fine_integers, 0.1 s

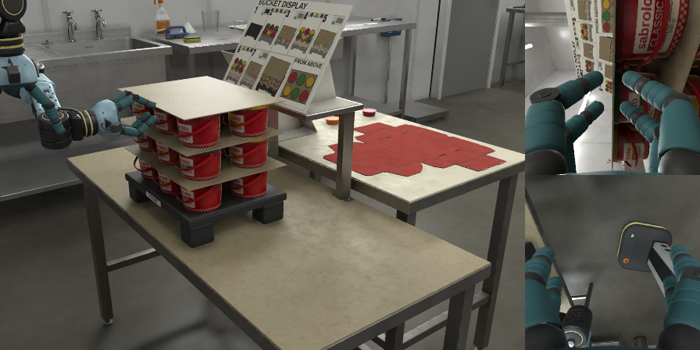R 345 -317 389, -1 0 -100, -98 -18 0, 112, tips 18 -66 131, 19 66 132, -19 66 131, -19 -66 131. L 605 -48 332, 95 30 3, 3 1 -100, 18, tips 19 17 131, 19 -17 131, -19 -17 131, -19 17 131. Base. Camera 452 -1355 675, 30 88 -37, 95 -32 -1
34511,-31717,38926,24074,-20170,-103,11170,1840,-6568,13129,1857,6561,13160,-1857,6610,13094,-1857,-6576,13129,60484,-4766,33175,-13121,9639,-9924,1794,1880,1725,13089,1857,-1689,13090,-1857,-1714,13096,-1857,1671,13142,0,0,0

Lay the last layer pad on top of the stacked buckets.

34524,-31732,38920,24064,-20163,-77,11170,1897,-6496,13189,1857,6598,13145,-1857,6533,13142,-1857,-6555,13144,58615,-5283,33201,-13130,9577,-9889,1828,1883,1769,13062,1857,-1774,13070,-1857,-1763,13092,-1857,1667,13088,-8,-4,0
